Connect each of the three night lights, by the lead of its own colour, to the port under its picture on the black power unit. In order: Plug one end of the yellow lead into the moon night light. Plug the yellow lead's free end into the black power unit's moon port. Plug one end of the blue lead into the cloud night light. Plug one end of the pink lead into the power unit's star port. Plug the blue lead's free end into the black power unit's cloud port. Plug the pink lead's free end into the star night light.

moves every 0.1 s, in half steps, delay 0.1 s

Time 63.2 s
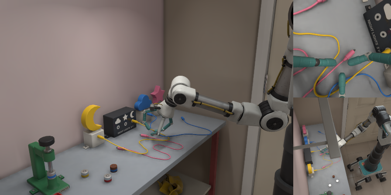C516 R500624513455586526506475596028t500480668i517510668m482510668e616584468

hold
R495498503498502496500t500503500i497499500m503499500
R487502509496502493500t500502499i497499499m502499499
R477508516493504486500t500505497i494497497m505497497
R470516520491504482500t500501500i499499500m501499500
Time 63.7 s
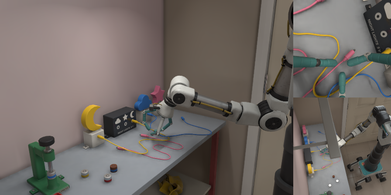C516 R499624514457587525507476597023t500482667i515509667m484509667e612584469

R473526518491504482500t500502499i498498499m502498499
R480534513493502486500t500499502i502501502m499500502
R489534505i501501501
R496528502
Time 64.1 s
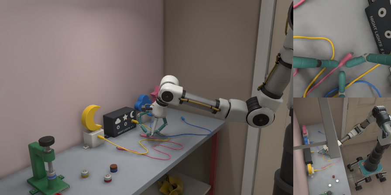C516 R495629517466592521506480598019t500484667i514508667m486508667e604581472

R500516500
hold
hold
Rt500503500i499499503m503499500
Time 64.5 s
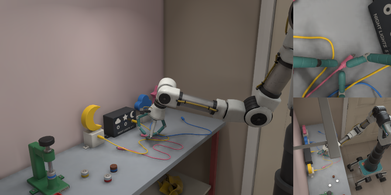C516 R495631517467592521506480598020t500483668i514508665m485508668e603581472

Rt500505500i498498503m505498500
Rt500505500m505498500
Rt500505500i497499503m505497500
Rt500505500m504497500
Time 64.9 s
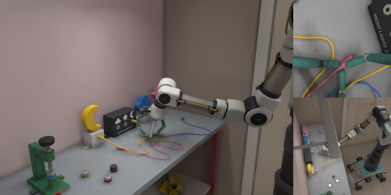C516 R495631517467592521506480598013t500489668i514506665m490506668e603581472

Rt500505500i497499502m504497500
Rt500500499m500500499
Ri496499502
hold
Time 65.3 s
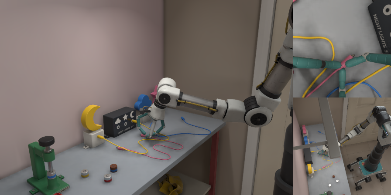C516 R495631517467592521506480598010t500491668i513507666m492505668e603581472

hold
Rt500502499i499500501m503498499
Rt500504498i496499500m505496497
Rt500506497i494498499m507495496
Ri494498499
hold
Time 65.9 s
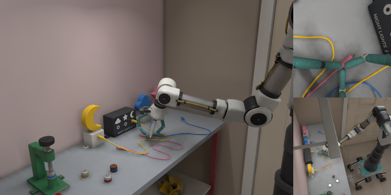C516 R495631517467592521506480598006t500493666i509505663m493506667e603581472

Ri497498501m506495496
Rt500504498
hold
hold
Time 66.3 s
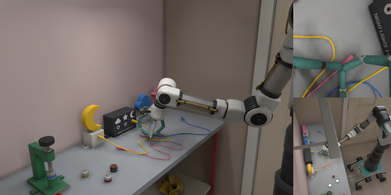C516 R495632517467592521506480598002t500494665i506504661m493506667e603581472

R502494499
R502480499500502500500
R501458497503506505500
R500434496508510512500t500504499i501500502
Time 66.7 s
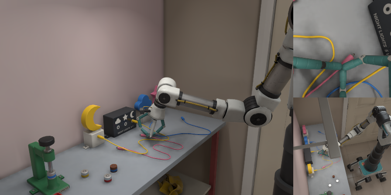C516 R495629517467592521507480598003t500494665i506504663m493506668e603581472

R497420495514516518500t500503499i501501502m505495496e516508487
R490416498521520523500t500503499
R476424506523524527500
R462438513524524528500
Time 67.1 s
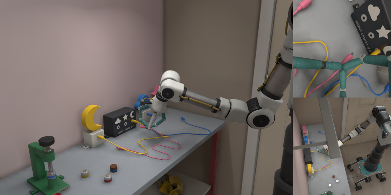C516 R493616518459585533520473594003t500494666i507504664m493506668e605583468

R444466522524526528500
R432498530523524527500
R434530529519518519500e469496484
R447550523514510513500t500504499i500500501m506494496e475494495
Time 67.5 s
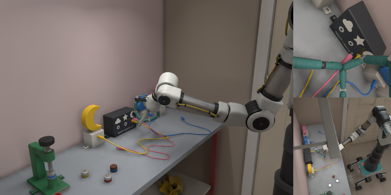C516 R482613524453574549537466587003t500494666i507504664m493506668e600583464

R465552516t500504498i499499500
R482544509t500505498i498499500m508493495
R491524505501500502500t500503499i500500501m506494496
R497512499t500504499
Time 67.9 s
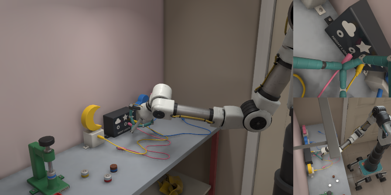C516 R478621527452571552539464585002t500494666i506504664m493506669e598582463

hold
hold
hold
hold
R497500499500506500500
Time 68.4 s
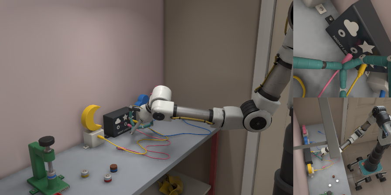C516 R477622527452571552539465585002t500494667i506504665m493506669e598582463

R495502498500510500500
R491502500
R490500503
R491496505
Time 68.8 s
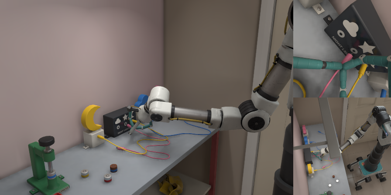C516 R476622527454571554543465583002t500494667i506504665m493506669e596582462

R494494505501502502500
R495492503507502510500
R496488502517502520500
R496486502523500527500
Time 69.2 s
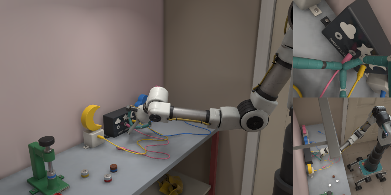C516 R475621528452567556545464581003t500494667i506504665m493506669e596582461

R496486502524500528500
R496488500518498522500i499499500m507494495
Rt500505498
Rt500505497i498499499m508493494
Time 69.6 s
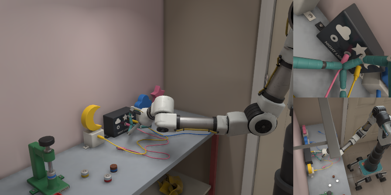C516 R475619529444554563550462578003t500494667i506504665m493507669e602584459

Rt500506497i498498499m509492494
R497496499
hold
hold
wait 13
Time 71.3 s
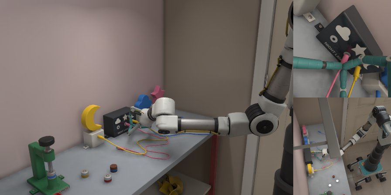C516 R474619529443553563550461578002t500494667i505503665m493507669e602584459

hold
hold
R493494504
R489494505e487494514
R485492510e483492515
R482492514e481492516
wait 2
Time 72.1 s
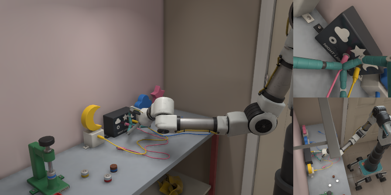C516 R473619530443553563550461578002t500494666i505503665m493507669e601584461

hold
R489494510
R485494514
hold
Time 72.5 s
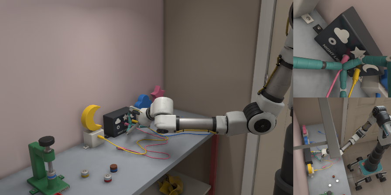C516 R473619530443553563550461578002t500494666i505503665m493507669e600584461

hold
R493494508
R498496501
R500496500t500501500i502501501m505495496
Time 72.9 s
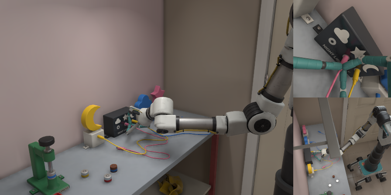C516 R473619530443553563550461578002t500494666i505503665m493507669e601584461

R501498497t500492501i508504502m497499498
Rt500487502i511506503m491503499
R503496496t500487502i509505502m490504499
R513486498t500494501i505503501
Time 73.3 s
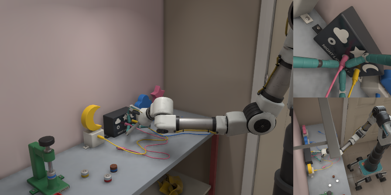C516 R473619530443553563550462578023t500482668i515509667m485509668e601584460

R525474505
R544458516
R563446526499502498500e551504525
R584442538495508496500m500500501e555504528
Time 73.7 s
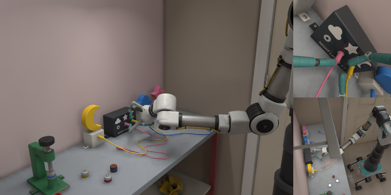C516 R478614533443553563550462578027t500480668i517510668m482510667e606585462

R599446544490516494500m501500501e549502525
R610462547485526492500e537502515
R614476552479532490500
R614486552477536489500
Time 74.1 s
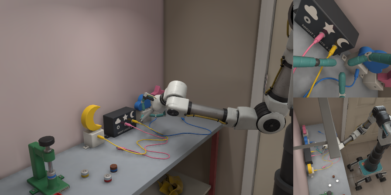C516 R496607541453560564557466574027t500480668i517510668m483510668e613585465

R614490552476536488500
R611492551475536486500e497496513
R611494551475538486500e493494517
R611496553477538485500e491492522
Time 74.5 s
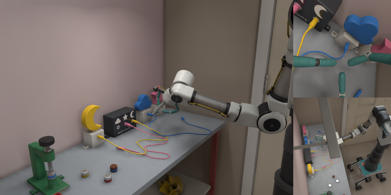C516 R516607550470572563570471566027t500480668i517510668m483510668e614585466

R611500553477538485500e489492523
R610518552478536487500e493492522
R604536550478536489500e498494519
R589560542481532489500e503496514
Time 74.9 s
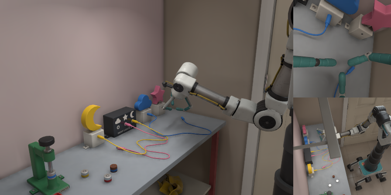C516 R535610559488581557580474554027t500480668i517510668m483510668e613584469

R571570533484526490500
R549566522
R533552512
R519530506
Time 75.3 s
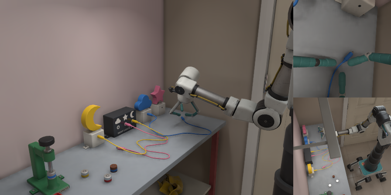C516 R546622563498586551585474546027t500480668i517510668m483510668e615584470

hold
R502502499500500500500
hold
hold
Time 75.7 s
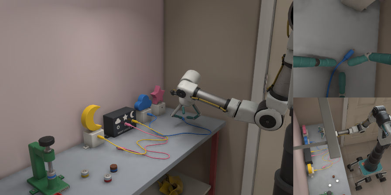C516 R547624564498586551585474546027t500480668i517510668m483510668e615584469

hold
R501500506t500502499i498499499m502499499
R503508519t500505497i495497497m505497497
R505520531t500501499i499499499m502499499
R507534535500498500500t500499501i501501501m499501501
R505538527i502501502
